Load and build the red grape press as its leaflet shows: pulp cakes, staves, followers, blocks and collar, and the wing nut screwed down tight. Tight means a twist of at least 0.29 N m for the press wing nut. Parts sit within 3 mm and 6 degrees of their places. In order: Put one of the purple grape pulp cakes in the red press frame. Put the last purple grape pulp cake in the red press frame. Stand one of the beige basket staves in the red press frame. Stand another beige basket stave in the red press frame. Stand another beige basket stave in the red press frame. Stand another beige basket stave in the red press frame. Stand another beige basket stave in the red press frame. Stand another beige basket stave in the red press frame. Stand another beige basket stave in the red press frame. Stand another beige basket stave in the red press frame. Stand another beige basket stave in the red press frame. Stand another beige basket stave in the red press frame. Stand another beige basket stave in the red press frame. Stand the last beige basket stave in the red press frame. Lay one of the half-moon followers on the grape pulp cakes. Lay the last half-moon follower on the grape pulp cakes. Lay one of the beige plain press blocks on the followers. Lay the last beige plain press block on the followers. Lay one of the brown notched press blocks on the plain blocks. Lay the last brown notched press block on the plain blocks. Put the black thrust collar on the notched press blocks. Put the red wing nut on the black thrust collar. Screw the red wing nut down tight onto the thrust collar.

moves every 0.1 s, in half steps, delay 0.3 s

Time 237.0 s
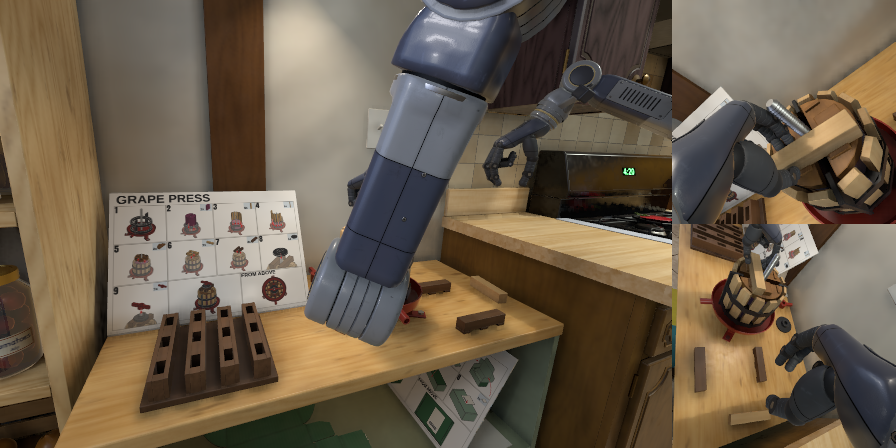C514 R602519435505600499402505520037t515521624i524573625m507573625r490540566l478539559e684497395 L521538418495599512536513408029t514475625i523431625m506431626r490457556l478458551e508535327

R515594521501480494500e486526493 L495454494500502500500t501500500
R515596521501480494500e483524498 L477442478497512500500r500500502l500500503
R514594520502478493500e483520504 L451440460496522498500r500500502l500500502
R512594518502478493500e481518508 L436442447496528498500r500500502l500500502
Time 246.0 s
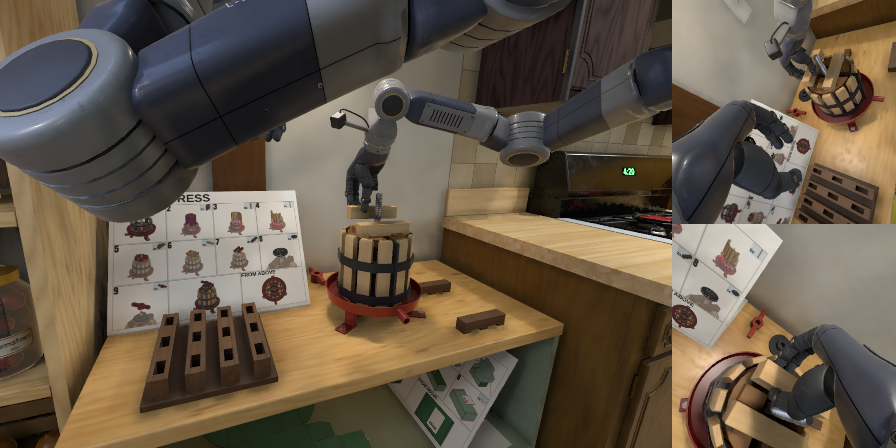C514 R516531431507599484463517591021t515530624i524566625m507566625r490543556l478542551e600492423 L473494378500600500462500408033t515477625i523430625m506429626r490460566l478460559e465498302

R503512500
R503516500e503502500
R504518499
R503516497
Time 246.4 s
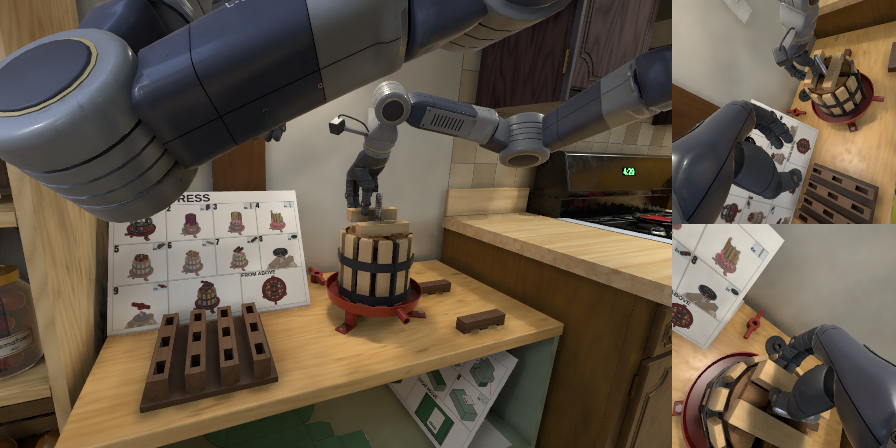C514 R516533430508599490463513592021t515530624i524566625m507566625r490543556l478542551e599493423 L473494378500600500462500408033t515477625i523430625m506429626r490460566l478460559e465498302

R503512497
R502508499
R503504500
hold
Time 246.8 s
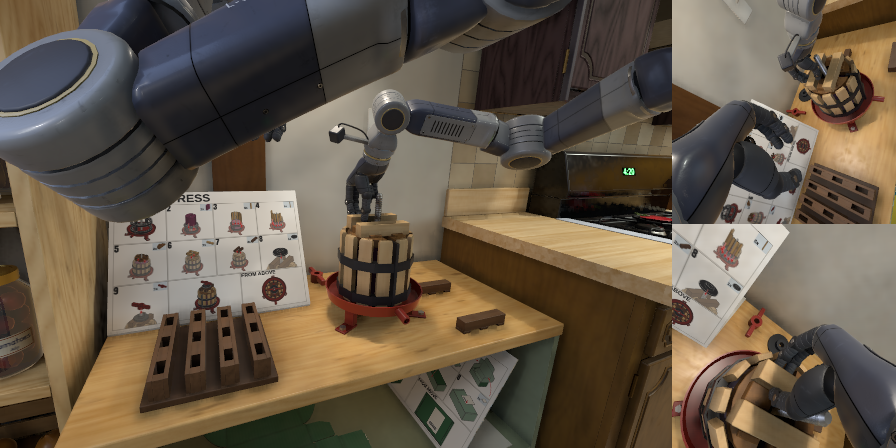C514 R516537430508599489463513592021t515530624i524566625m507566625r490543556l478542551e600494422 L473494378500600500462500408033t515477625i523430625m506429626r490460566l478460559e464498302

hold
Rt501514496i499493498m499491497
R504500499t500505499i500497499m500497499
Rt500499500i500501500m500501500
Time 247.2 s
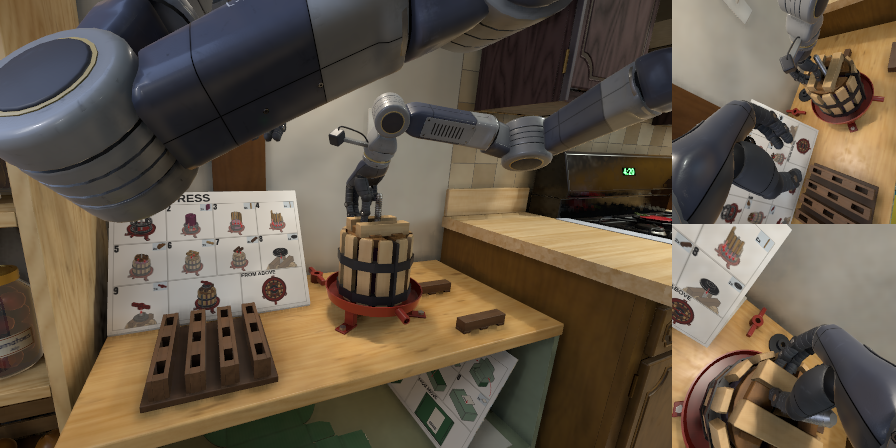C514 R516538430508599489463513592021t515530624i524566625m507566625r490543556l478542551e600494422 L473494378500600500462500408033t515477625i523430625m506429626r490460566l478460559e465498302

Rt500498500i500502500m500502500
Rt500497500i500503500m500503500
Rt500496500i500504500m500504500
Rt500492500i500505500m500504499r500498504l500499501
R502496499t500491500i500503500r500499504l501498505
R502474499t500492500m500502500r500498507l500499504
